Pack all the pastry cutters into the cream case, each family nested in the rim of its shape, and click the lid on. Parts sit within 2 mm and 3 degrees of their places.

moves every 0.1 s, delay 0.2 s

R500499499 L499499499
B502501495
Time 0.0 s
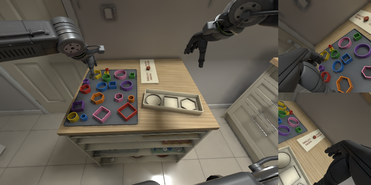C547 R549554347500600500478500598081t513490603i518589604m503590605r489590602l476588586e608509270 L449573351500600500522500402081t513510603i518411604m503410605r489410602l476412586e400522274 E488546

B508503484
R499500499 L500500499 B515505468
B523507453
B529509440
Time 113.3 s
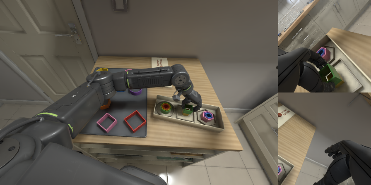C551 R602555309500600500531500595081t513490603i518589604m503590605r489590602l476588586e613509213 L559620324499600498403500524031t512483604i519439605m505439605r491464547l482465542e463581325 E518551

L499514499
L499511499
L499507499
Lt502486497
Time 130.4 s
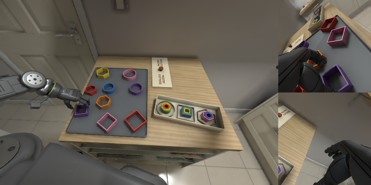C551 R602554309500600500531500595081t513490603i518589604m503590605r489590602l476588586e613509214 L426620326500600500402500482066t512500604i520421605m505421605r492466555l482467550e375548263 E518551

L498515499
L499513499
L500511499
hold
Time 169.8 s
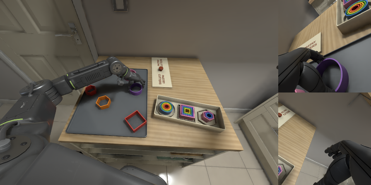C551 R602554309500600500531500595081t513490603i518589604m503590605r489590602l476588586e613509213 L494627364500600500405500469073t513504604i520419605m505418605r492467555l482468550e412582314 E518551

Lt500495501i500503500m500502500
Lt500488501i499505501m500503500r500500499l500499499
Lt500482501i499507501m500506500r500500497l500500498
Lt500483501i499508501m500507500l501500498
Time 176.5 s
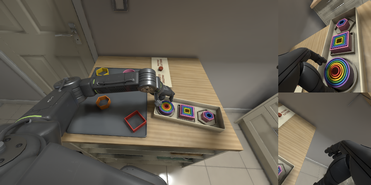C551 R602554309499600500531500595081t513490603i518589604m503590605r489590602l476588586e613509213 L526616333501600499409500458070t512502605i520421607m505419605r491466555l482467550e427584321 E518551

L431494519500505501500t500499500m501500500
L430495519500505501500i501497498m500499500
L430496520500504501500t500502500i501498499m500499500
L430498520500504500500i500498499
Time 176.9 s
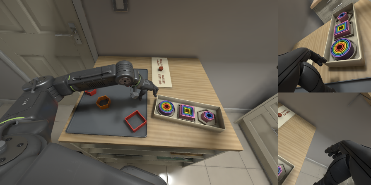C551 R602554309500600500531500595081t513490603i518589604m503590605r489590602l476588586e613509213 L504614339501600499407501463068t512500605i519419607m506420605r491466555l482467550e407577313 E518551

L430498520500504500500i500497498
L430499519500504500500i500497498
L431500519501504501500t500499500i500493498m500501500
L431501519501504501500t500493501i500496499m500504500r500500499l501500499
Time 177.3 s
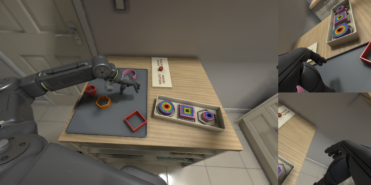C551 R602554309500600500531500595081t513490603i518589604m503590605r489590602l476588586e613509213 L481613345501600499405501468070t512502605i519421607m505419605r491466555l482467550e392569302 E518551

L431502520501505501500t501488501i500499500m500506500r500500497l501500498
L430502520500505500500t501487501i500502501m500506500
L430503520500505500500t500506499i501499499m500497500r500500501l500500501
L433505519500504501500
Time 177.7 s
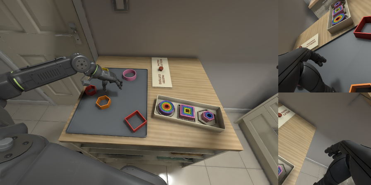C551 R602554309500600500531500595081t513490603i518589604m503590605r489590602l476588586e613509213 L459613352500600500404500472060t513494606i519419607m505424605r492466554l482467548e385562293 E518551

L437507517501504501500i500499499m500495500
L446509514501503501500
L458511511501503501500
L472510507
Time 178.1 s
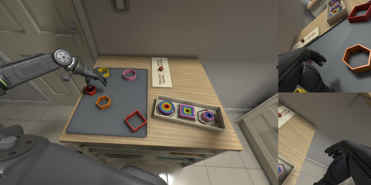C551 R602554309500600500531500595081t513490603i518589604m503590605r489590602l476588586e613509213 L435616359500600500403500477069t512501605i520419606m505420605r492466555l482467550e383560289 E518551

hold
hold
L499500499
L500499499500500500500
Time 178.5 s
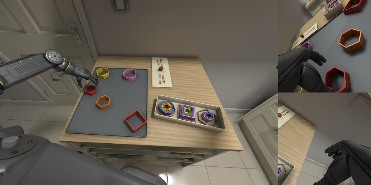C551 R602554309500600500531500595081t513490603i518589604m503590605r489590602l476588586e613509213 L428618361500600500402500479070t512502605i520419606m505420605r492466555l482467550e383560289 E518551

hold
hold
L500505499
L500511499
L500517499
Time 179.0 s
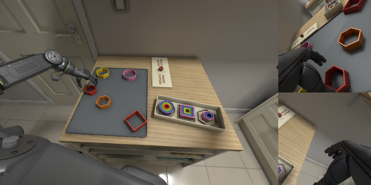C551 R602554309500600500531500595081t513490603i518589604m503590605r489590602l476588586e613509213 L427619361500600500402500479070t512502605i520419606m505420605r492466555l482467550e383560290 E518551

L500519499
L500517499
L500513499
L500507499
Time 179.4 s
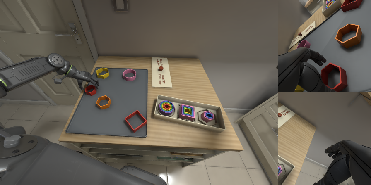C551 R602554309500600500531500595081t513490603i518589604m503590605r489590602l476588586e613509213 L427625361500600500402500479070t512502605i520419606m505420605r492466555l482467550e384562290 E518551

hold
hold
L501500499
hold
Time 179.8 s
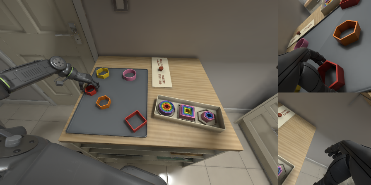C551 R602554309500600500531500595081t513490603i518589604m503590605r489590602l476588586e613509213 L427627361500600500402500479070t512502605i520419606m505420605r492466555l482467550e384563291 E518551

hold
L500499499
Lt500498500i500501499m500503500
Lt500495500i500503499m500505500
Li500503500m500505500
Lt500496500i500505500m500505500
Lt500496500i500506500m500505500
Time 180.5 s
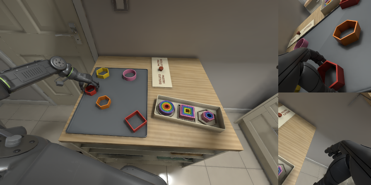C551 R602554309500600500531500595081t513490603i518589604m503590605r489590602l476588586e613509213 L427627361500600500402500479064t513498605i519422605m505423605r492466555l482467550e384563291 E518551

Lt500496500m500505500
Lt500496500i500505500m500505500
Lt500501500i500505500m500501500
Li500505500m500499500
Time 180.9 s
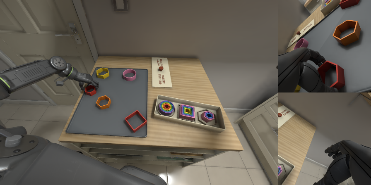C551 R602554309500600500531500595081t513490603i518589604m503590605r489590602l476588586e613509213 L427627361500600500402500479054t513495605i519427605m505428605r492466555l482467550e384563291 E518551

Lt500494500i500501500m500502500
Lt501487500i500502500m500505499r500500498l500500498
Lt501483499i500505500m500507499l501500498
L500498499t501486499r500500497
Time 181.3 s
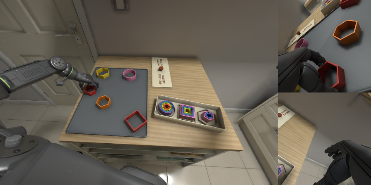C551 R602554309500600500531500595081t513490603i518589604m503590605r489590602l476588586e613509213 L427627361500600500402500479053t513495605i520429605m505429605r492466555l482467550e384563291 E518551

L500489499t500486499i500508500m500508499l501500498
L502478498r500500498
L512469496500498500500r500500498l500500498
L525466492500497500500
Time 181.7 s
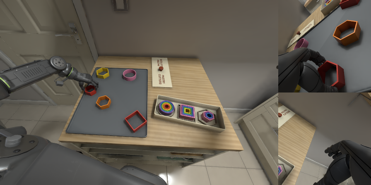C551 R602554309500600500531500595081t513490603i518589604m503590605r489590602l476588586e613509213 L427625361500600500402500479051t513493605i520429605m506429605r492467552l483467547e384562290 E518551

L542472487500495500500t501486499r500500498l500500498
L556479483500494500500
L565486481500493500500r500499498l500499498
L569490480500493499500
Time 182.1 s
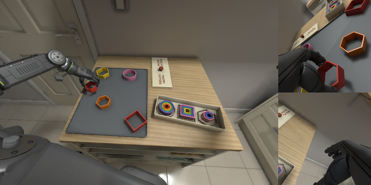C551 R602554309500600500531500595081t513490603i518589604m503590605r489590602l476588586e613509213 L436616359499600500403500475051t513494605i520430606m506430605r492467550l482467545e383560289 E518551

L569493479500493499500
L569494479500493499500
L569495479500493499500r500499499l500499499
L569495479500492499500
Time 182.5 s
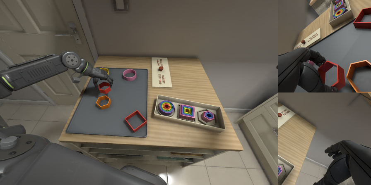C551 R602554309500600500531500595081t513490603i518589604m503590605r489590602l476588586e613509213 L458613353499600500405499468051t513494605i520430606m506430605r492466548l482466543e386564294 E518551

L570496479500492499500
L569496480500492499500
L569497480500492499500t502485499i499507499r499499499
L569497480500492499500
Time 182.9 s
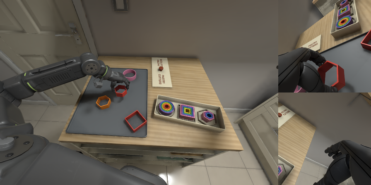C551 R602554309500600500531500595081t513490603i518589604m503590605r489590602l476588586e613509213 L481612346499600500409499460051t513494605i520430606m506430605r492465548l482465542e396573305 E518551

L569498479500493499500
L569498479500493500500
L569499479501493500500
L569499479501492500500
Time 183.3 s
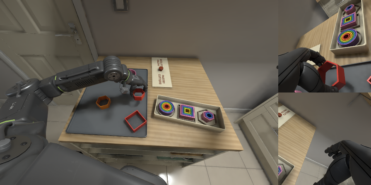C551 R602554309500600500531500595081t513490603i518589604m503590605r489590602l476588586e613509213 L504611340500600499412499452051t514494605i520430605m506430605r491464547l482465542e414582316 E518551

L569499479501492499500
L569499479500492499500
L569500479500493499500
L568500479500493499500t500485499
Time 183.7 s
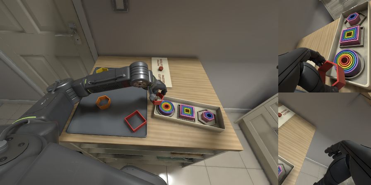C551 R602554309500600500531500595081t513490603i518589604m503590605r489590602l476588586e613509213 L527611334499600500417499444051t514494605i520430605m506430605r491464547l482465542e438588322 E518551

L568501480501493499500
L567502480501493500500
L567503480501493500500
L567503480500493499500
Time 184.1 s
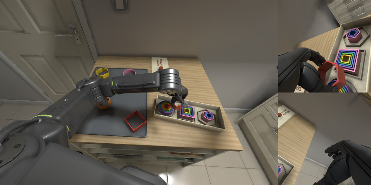C551 R602554309500600500531500595081t513490603i518589604m503590605r489590602l476588586e613509213 L550611327500600500422499438051t514494605i520430605m506430605r491464547l482465542e461584324 E518551

L564504481500493499500
L559505483500493499500
L547507486
L535508489501496499500
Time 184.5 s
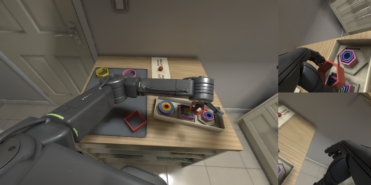C551 R602554309500600500531500595081t513490603i518589604m503590605r489590602l476588586e613509213 L572613321499600499427499432051t514494605i520430605m506430605r491464547l482465542e483581319 E518551

L520506494
hold
hold
Lt499485499
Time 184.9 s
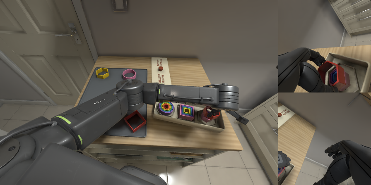C550 R603550306500600500532500595081t513490603i518589604m503590605r489590602l476588586e613505210 L585611315499600500429500429051t514494605i520430605m506430605r491464547l482465542e494576312 E518551

hold
hold
L498502500e500495502
L497505501500501501500e500493503
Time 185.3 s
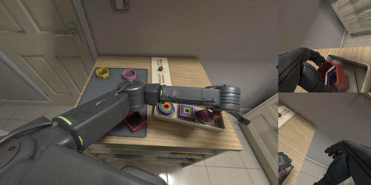C551 R601554309500600500531500595081t513490603i518589604m503590605r489590602l476588586e613509213 L584615318500600500430500428051t512494605i520430605m506430605r491464547l482465542e492580313 E518551

L497507501e501493503
L497508501500501501500e500494503
L498509500e500495502
L498511500e501497501
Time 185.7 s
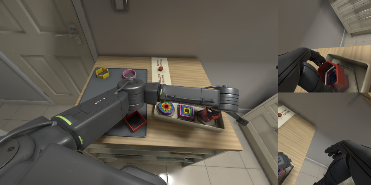C551 R601555309500600500531500595081t513490603i518589604m503590605r489590602l476588586e612509213 L583617318499600500430499429051t512494605i520430605m506430605r491464547l482465542e492579314 E518551

L499513499e502498500
L499515499e502498500
L500515499t501486499e502497500
L499514499e502497500
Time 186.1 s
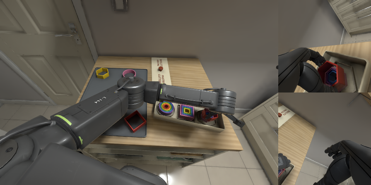C551 R601555309500600500531500595081t513490603i518589604m503590605r489590602l476588586e612509213 L583621318498600501430499429051t512494605i520430605m506430605r491464547l482465542e492578315 E518551

L499510499e502496500
L499506499e502495500
L499503499
hold
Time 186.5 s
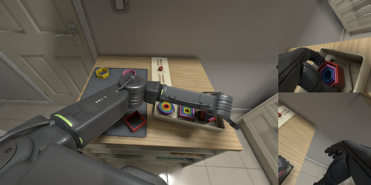C551 R601554309500600500531500595081t513490603i518589604m503590605r489590602l476588586e612509213 L583625318498600501429499429051t513494605i520430605m506430605r491464547l482465542e492576315 E518551

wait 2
Lt501493500i500503500m500504500
Lt500499500i500500501m500501500
Lt500501500i500499500m500499500
Lt500501500i500499500m500498500
Lt500502500i500498500m500498500
Lt500503500i500497500m500497500
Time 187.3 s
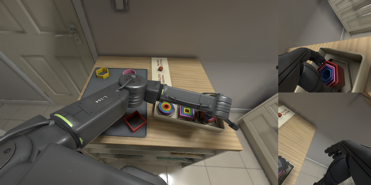C551 R601555309500600500531500595081t513490603i518589604m503590605r489590602l476588586e613509213 L583626318499600501430499429057t513496605i520427605m506427605r491464547l482465542e492576315 E518551

Lt500505500i500493500m500494500r500500502l500501502
Lt500503500i500495500r500501503l500501504
Lr500502506l500501503
Ll501501505
L499494500r500500503
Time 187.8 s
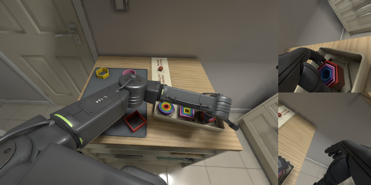C551 R601555309500600500531500595081t513490603i518589604m503590605r489590602l476588586e613509213 L583626318499600501429499429065t512500605i520422605m506422606r491465550l481466546e492576315 E518551

L499483500r500500502
L489475501r500500502
L473471504l500500501
L454475507500499500500
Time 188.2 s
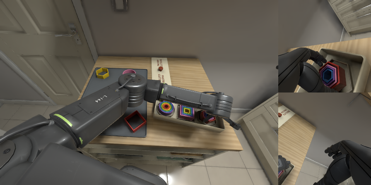C551 R601555309500600500531500595081t513490603i518589604m503590605r489590602l476588586e612509213 L583623318499600501429499429066t512500605i520422605m506422605r491466554l482467549e492574316 E518551

L439481509
L430487511
L427491511499498500500
L425494511
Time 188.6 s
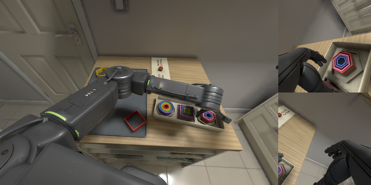C550 R603551306499600500532500595081t513490603i518589604m503590605r489590602l476588586e613505210 L568612318499600501429500429066t512500605i520422605m506422605r491466555l482467550e478569323 E518551

L425495511499498501500
L424496511500498501500
L424497511500498501500
L424498511
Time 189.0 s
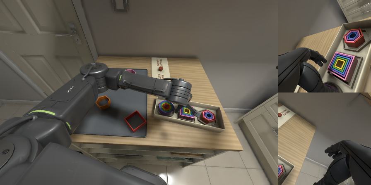C551 R602555309499600500531500595081t513490603i518589604m503590605r489590602l476588586e613509213 L542614325499600500431500427066t512500605i520422605m506422605r491466555l482467550e453574329 E518551

L425498511500498500500
L425499511
L425500511499498500500
L424501511499498501500
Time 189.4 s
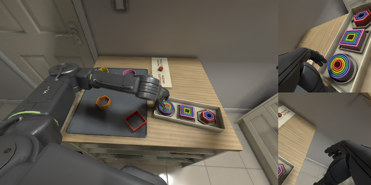C551 R602555309499600500531500595081t513490603i518589604m503590605r489590602l476588586e613509213 L518613329500600501433501426066t512500605i520422605m506422605r491466555l482467550e428573325 E518551

L424501511
L425502511500498501500
L426502511500498500500
L426502511500498500500
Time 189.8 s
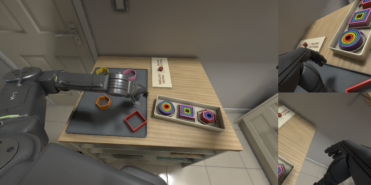C551 R602555309500600500531500595081t513490603i518589604m503590605r489590602l476588586e613509213 L494614332500600500434500425066t512500605i520422605m506422605r491466555l482467550e403568312 E518551

L426503511500498500500
L428505510500498500500
L432507509
L441508508500498500500
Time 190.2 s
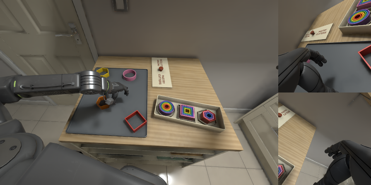C551 R602555309500600500531500595081t513490603i518589604m503590605r489590602l476588586e613509213 L470615336500600500436500423066t512500605i520422605m506422605r491466555l482467550e385560293 E518551

L454510506
L469509505
L484506502
hold
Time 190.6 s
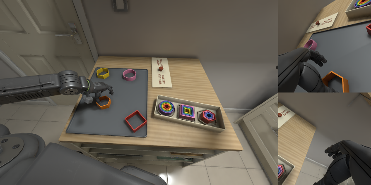C551 R602555309500600500531500595081t513490603i518589604m503590605r489590602l476588586e613509213 L453618339501600500437500422066t512500605i520422605m506422605r491466555l482467550e379554281 E518551

hold
hold
L499503499t500503500i500497500m500497500
L497506500t500507500i500493500m500493500
L497510500500501500500
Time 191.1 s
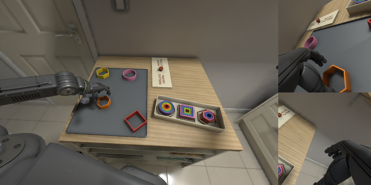C551 R602555309500600500531500595081t513490603i518589604m503590605r489590602l476588586e613509213 L452619339500600500437500422067t512501605i520421605m506421606r491466555l482467550e378553280 E518551

L497512500
L498514500i500499500
L499515499
L500513499
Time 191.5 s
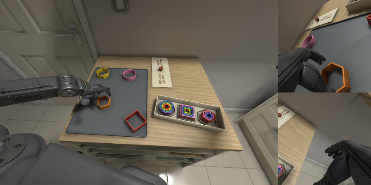C551 R602555309500600500531500595081t513490603i518589604m503590605r489590602l476588586e613509213 L451623339500600500436500423080t512507604i520414605m506415606r491466555l482467550e379554280 E518551

L500511499
hold
hold
hold
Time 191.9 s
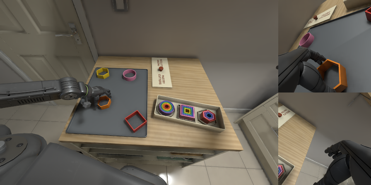C551 R602555309500600500531500595081t513490603i518589604m503590605r489590602l476588586e613509213 L451627339500600500436500423080t512507604i520414605m506415605r491466555l482467550e379555281 E518551

hold
Lt500497500i500502500m500502500
Lt500495500i500504500m500504500
Lt500495500i500504500m500504500
Lt500496500i500504500m500504500
Lt500495500i500504500m500505500
Lt500495500i500504500m500505500
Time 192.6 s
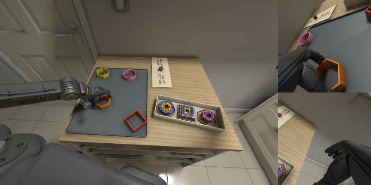C551 R602555309500600500531500595081t513490603i518589604m503590605r489590602l476588586e613509213 L451627339500600500436500423069t513501605i520419606m506419605r491466555l482467550e379555281 E518551

Lt500495500i500504500m500505500
Lt500499500i500499500m499500500
Lt500494500i500501500m500502499
Lt500488500i500504500m500505499r500500498l501500498
L500498499t500485500i499506500m500507499
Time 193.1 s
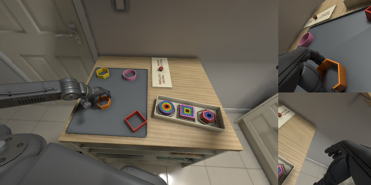C551 R602555309500600500531500595081t513490603i518589604m503590605r489590602l476588586e613509213 L451627339500600500436500423064t513498604i520422606m505422605r491466555l482467550e379555281 E518551

L500490499m500507500r500500498
L502479499t501485500i500508501m500509500r500500498l501500498
L511470498r500500498
L524466495r500500498l500500498
